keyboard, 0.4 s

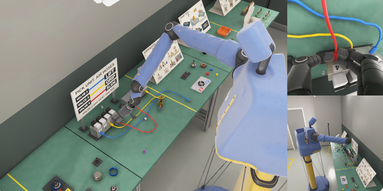R -185 1654 1380, -50 87 5, -57 -28 -77, 6, tips 0 -14 159, 15 14 160, -15 15 163. Camera 1699, 0 71 70, 100 0 0

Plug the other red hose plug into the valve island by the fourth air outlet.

> s1 x6 thumb 0 -17 9 index 0 12 6 middle 0 16 8
